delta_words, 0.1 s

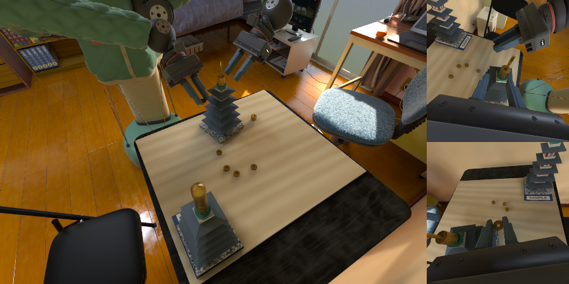R -49 360 472, 53 67 -52, -70 0 -72, 21. L 50 333 557, -62 67 -42, -56 0 83, 37. Camera 1319, -3 77 64, 100 4 0

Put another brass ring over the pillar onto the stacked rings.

R left 2 up 26 away 31 tipaway 0 close 6 L right 37 down 25 near 18 cw 3
